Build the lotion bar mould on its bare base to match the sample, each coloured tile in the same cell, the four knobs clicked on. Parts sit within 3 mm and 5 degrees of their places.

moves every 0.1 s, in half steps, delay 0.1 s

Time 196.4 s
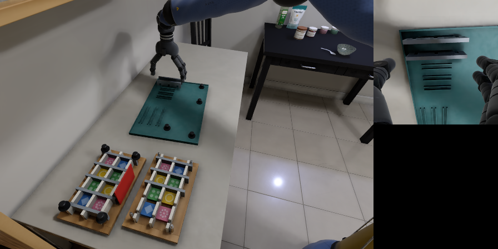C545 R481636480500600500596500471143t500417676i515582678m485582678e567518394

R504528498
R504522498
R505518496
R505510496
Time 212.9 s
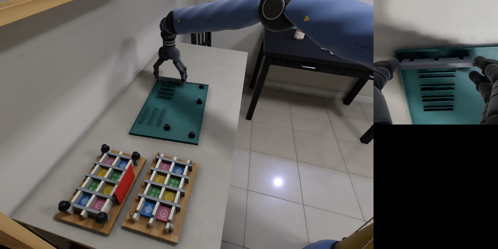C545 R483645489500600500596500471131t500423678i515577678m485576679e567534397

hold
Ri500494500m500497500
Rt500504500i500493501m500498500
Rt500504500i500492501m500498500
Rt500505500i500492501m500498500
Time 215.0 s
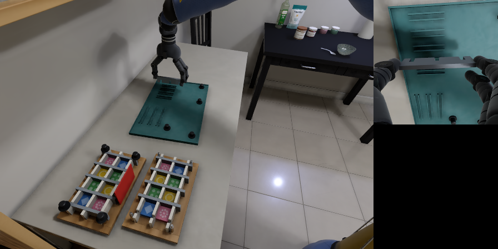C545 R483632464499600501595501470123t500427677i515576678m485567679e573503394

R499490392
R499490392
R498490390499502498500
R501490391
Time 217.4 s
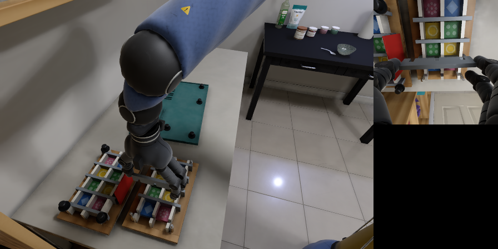C545 R480623319499600501593501464123t500427677i515576678m485567679e565484374

R501512424500500500500
R502526448
R502536472
R503532492
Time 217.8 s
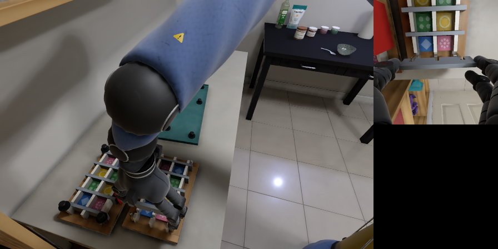C545 R480628304500600501593501464123t500427677i515576678m485567679e556491368

R504514500
hold
hold
hold
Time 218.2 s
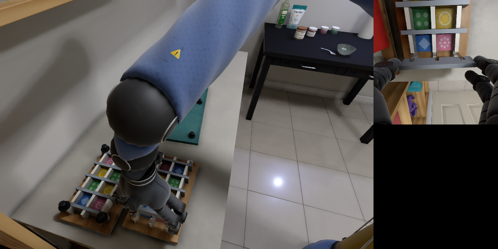C545 R480631303500600501593501464123t500427677i515576678m485567679e555494368

hold
hold
R502496504
R500498504
R500498504
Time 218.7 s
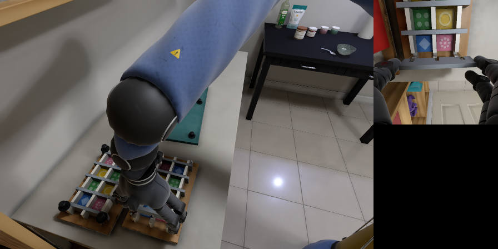C545 R480631304500600501593501464123t500427677i515576678m485567679e555494368

hold
hold
R503496501498502501500
R502500504495502503500
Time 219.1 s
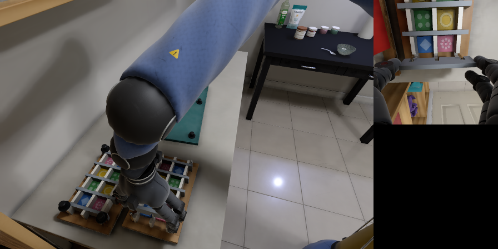C545 R480632304500600500593500463123t500427677i515576678m485567679e555494369

R501508506493502503500
R502512504495502503500
R503512501
R503512501494500501500
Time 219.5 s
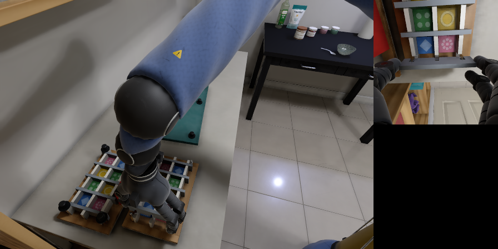C545 R479634305498600496593501462123t500427677i515576678m485567679e556496371

R504512503488500503500
R504512505487500504500
R504510505488500503500
R503508501493500503500t500506501i500490502
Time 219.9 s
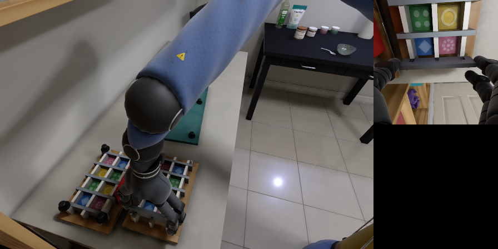C545 R480638305496599488593499462123t500427677i515576678m485567679e559498376

R502506499496500502500
R504504500
R503502501
hold
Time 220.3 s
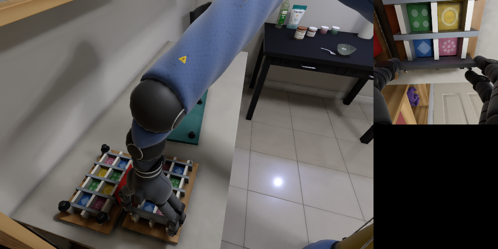C545 R479640305495599486593499462123t500426677i515576678m485567679e559499377

hold
hold
R504500498
R504502500
R503502501
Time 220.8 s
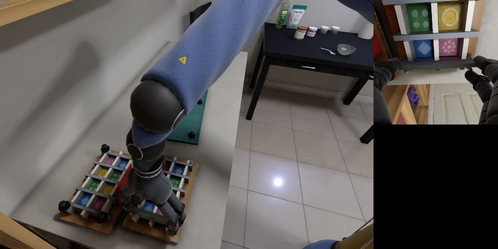C545 R480640305495599486593499462123t500426677i515575678m485567679e559499377

R502502499
R504502498506500499500
R503504496513500498500
R503504496514500498500
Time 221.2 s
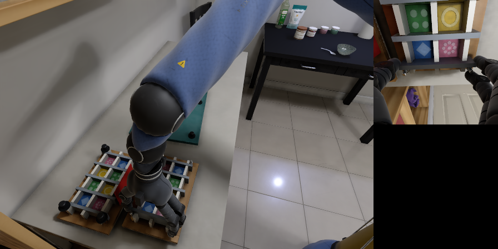C545 R480642305496599489593500462123t500426677i515575678m485567679e557501375

R504504498512500497500
R502504499
R502504499504500498500
hold
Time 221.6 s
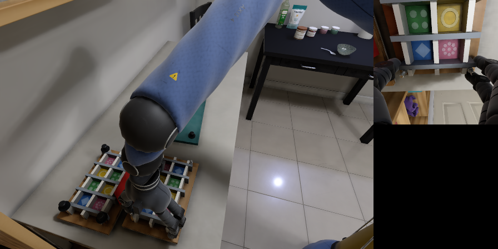C545 R480644305498600496593500462123t500426677i515575678m485567679e553503372

hold
R503496501
Rt500505501i500493501
Rt500502500i500497500
Rt500499500i500501500m500501500
Rt500498500i500502500m500503500
Rt500497500i500503500m500504500
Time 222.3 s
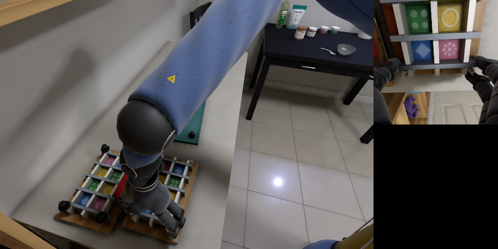C545 R480644305498600497593500463126t500425677i515577677m485568679e553503372

Rt500496500i500504500m500505500
Rt500494500i500504501m500510500
Rt500495500i500502501m500509499
Rm500507499
Ri500499500
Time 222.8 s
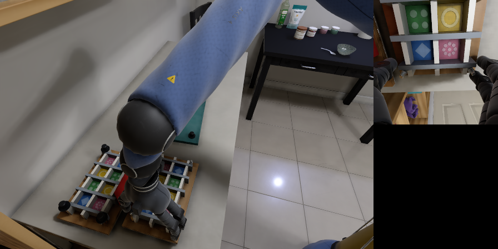C545 R480644305498600497593500463139t500418677i515582678m485578679e553503372

hold
hold
hold
R503470501
R504442503
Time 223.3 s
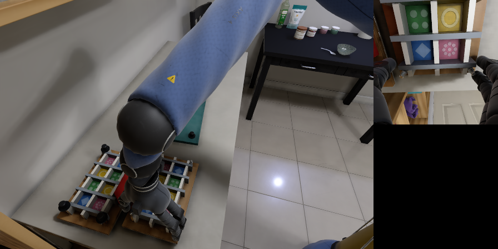C545 R480643305499600497593500462141t500417677i515581678m485580679e553503372

R504422513
R504418531t500505500i500496500m500497500
R504432556499498498500t500513500i500488500m500489500
R504456578501496497500i500488500
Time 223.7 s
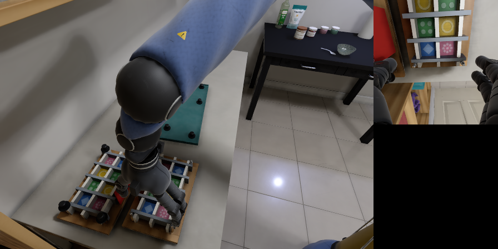C545 R480627310498600497593501463136t500420677i515578678m485578679e559493373

R503476594501496497500t500508500i500488500m500490500
R504488600t500504500i500488500m500489500
R504494605501498497500t500504500i500488500m500489500
R505494604500496496500t500506500i500488500m500489500
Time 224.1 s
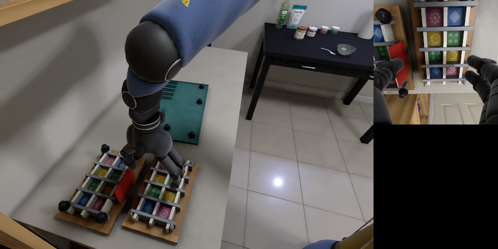C545 R480623334501600497594498465107t500432677i515560678m485562678e570483379

R505494604501496497500t500508500i500488500m500489500
R505494604501496497500t500509500i500488500m500489500
R505494602t500509500i500488500m500489500
R505494604501498497500t500509500i500488500m500488500
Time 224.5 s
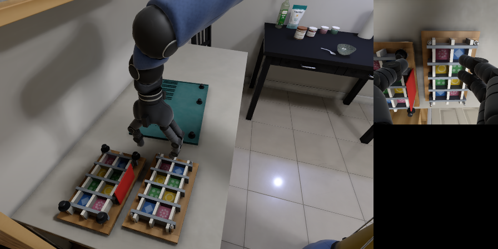C545 R481622354503600496595496468086t500441677i515548678m485551678e574480381

R505494602501496497500t500508500i500488500m500488500
R505494604t500509500i500488500m500488500
R505494604502498499500t500511500i500488500m500487500
R505494602504496498500t500512500i500488500m500487500
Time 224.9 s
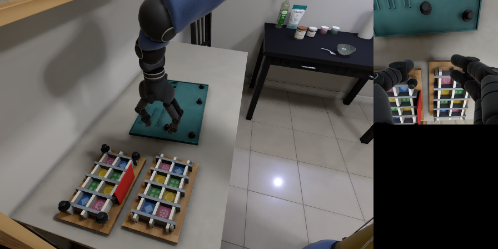C545 R482622377505600496595494470061t500451677i515534678m485537679e578478383

R504506596503496496500t500512500i500495500m500489500
R503524585t500512500i500495500
R504550564502498499500t500513500
R504566540t500502499m500497499
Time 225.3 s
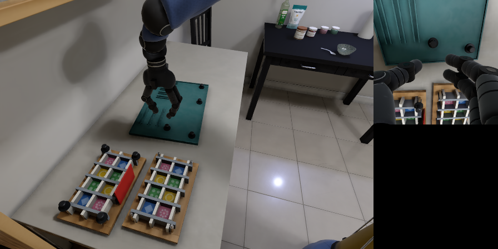C545 R483627399508600497596492472033t500469677i515524678m485524679e575483384

R502562519t500503499i500496499m500496499
R502544504i500499500m500499500
R504520498t500506499i500498499m500498499
R504504498t500507499i500497499m500497499
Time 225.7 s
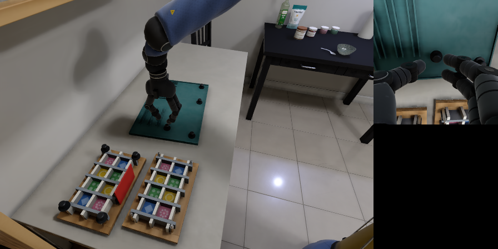C545 R483638402508600498596492473029t500471676i515522678m485522678e573488385

Rt500507499i500496499m500496499
Rt500498501i500502501m500502501
Rt500499501m500504501
Ri500504501
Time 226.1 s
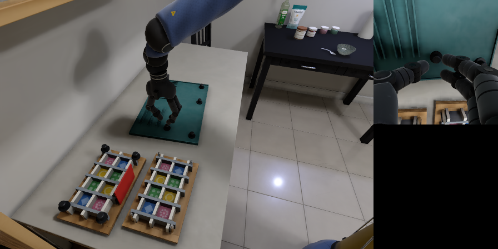C545 R483638402507600498596492472023t500475676i515521678m485520678e572489385

hold
hold
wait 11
R503516501
R505534502
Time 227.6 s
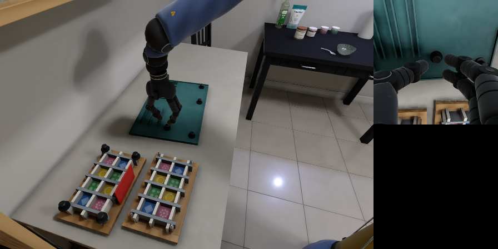C545 R483638402507600498596492472025t500475676i515523678m485523678e572489385

R504540500
R503530501
R502516499
hold
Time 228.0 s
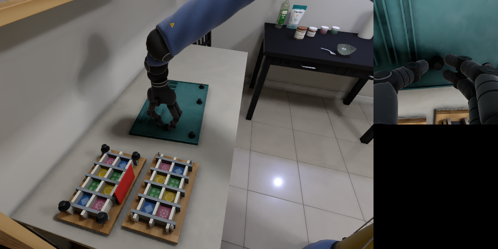C545 R483647402508600498596492472025t500475676i515523678m485523678e570494386

hold
Rt500503500i500496500m500496500
Rt500504500i500495500m500495500
Rt500504500i500495500m500495500
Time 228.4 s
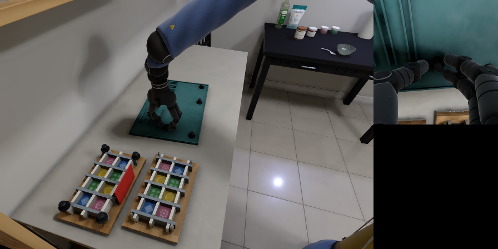C545 R483647402507600498596492472024t500476676i515523678m485523678e570494386

Rt500504500i500495500m500495500
Rt500504500i500495500m500495500
Rt500504500i500495500m500495500
Rt500504500i500495500m500495500
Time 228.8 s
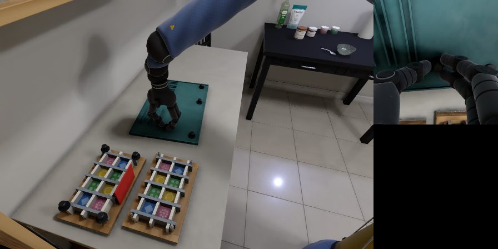C545 R483647402507600498596492472011t500482676i515516678m485515678e570494386

Rt500504500i500494500m500495500
Rt500499500i500499500m500499500
Rt500506497i500495497m500495497
Rt500514494i500490495m500490495
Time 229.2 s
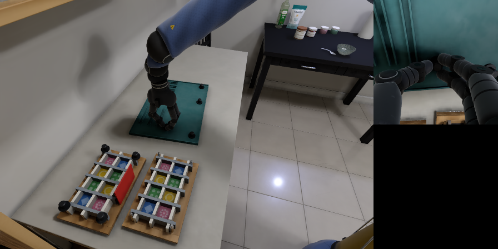C545 R483647402507600498596492472008t500483677i515513679m485513679e570494386

Rt500519491i500486493m500486493
Ri500487494m500487495
Rm500487495
Ri500487495
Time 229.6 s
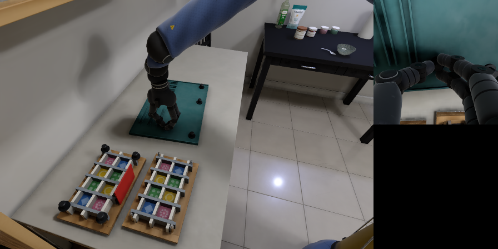C545 R483647402507600498596492472002t500487675i515511677m485511677e570494386

Rt500515493
hold
hold
hold
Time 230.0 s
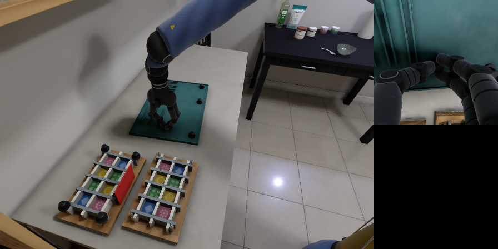C545 R483647402507600498596492472000t500488674i515510677m485509677e570494386

R503472496
R501448488
R496440469
R492446446499500498500
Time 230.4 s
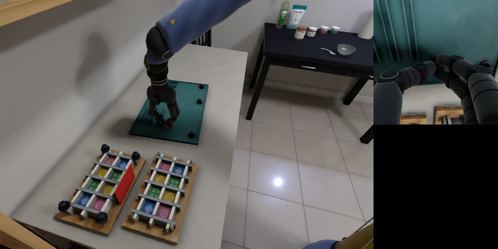C545 R483642401507600498596493472000t500489674i515510677m485508676e572491386

R487462422
R483478404t500512495i500487495
R483484395i500487494
R483484395497500499500e471520485
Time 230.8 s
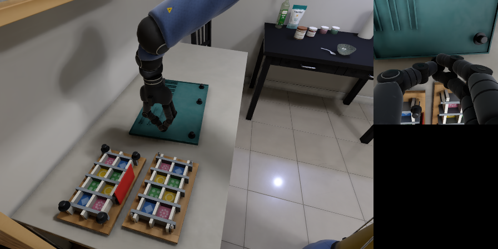C545 R479634382508600498596492472000t500492673i515510677m485504675e570486381

R484484397t500512495i500486494m500493497
R484484397
R484484397499500498500
R484482397
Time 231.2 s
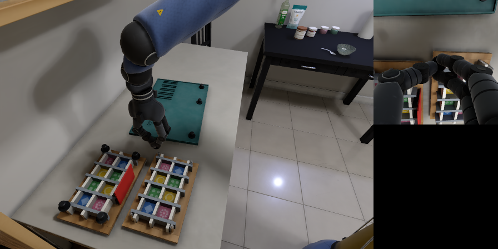C545 R474631359508600497596491473000t500492674i515511678m485504675e565488377

R482484398
R482484398
R484484397497500499500
R484484397t500513494i500484493
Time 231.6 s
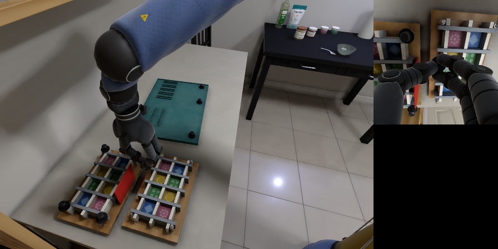C545 R470628335509600497596491473000t500492674i515511678m485504675e557492370

R485484399
R485486403
R489502421
R492518442497500499500
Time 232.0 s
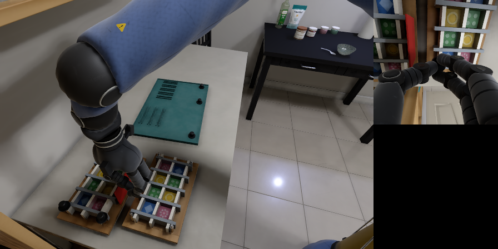C545 R466626316509599497596490473000t500492674i515511678m485504675e551494364

R496530469
R499534489
R503520496
R504504500
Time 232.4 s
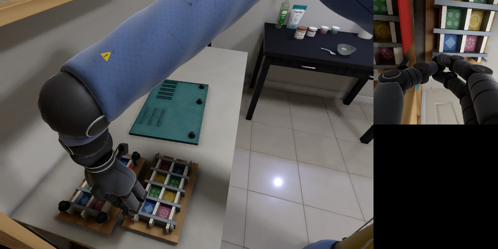C545 R464633307510599496596489473000t500492674i515511678m485504675e546501360

hold
hold
hold
hold
